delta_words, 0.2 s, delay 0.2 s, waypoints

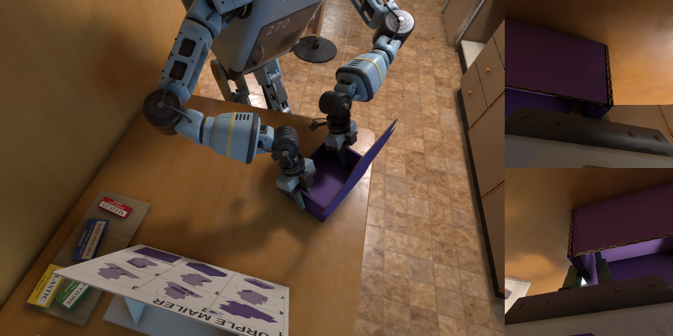R 158 746 402, 34 89 -32, 68 0 74, 24. L 313 762 564, 33 89 -31, 68 0 73, 9. Base. Camera 1544, 1 82 57, 100 -1 0

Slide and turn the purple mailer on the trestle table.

R left 19 up 87 away 24 ccw 8 open 29 L right 1 down 2 near 1 tipnear 1 close 2 B500499500
